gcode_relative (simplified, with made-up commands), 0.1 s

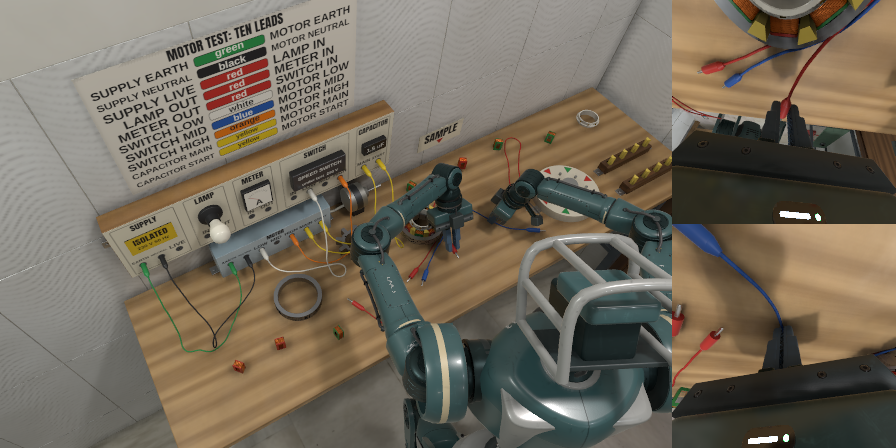R 591 -75 14, 16 20 -97, -78 63 0, 2. L 472 72 68, -43 -16 -89, 33 -94 1, 12. Base. Camera -273 408 1288, 56 -2 -83, -4 -100 -1

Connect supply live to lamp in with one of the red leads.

T1 G91 G1 X0.0 Y0.0 Z0.0 A0.0 B0.0 C0.0 S0.0
T2 G91 G1 X5.5 Y-4.1 Z18.3 A-0.1 B0.6 C3.3 S0.0
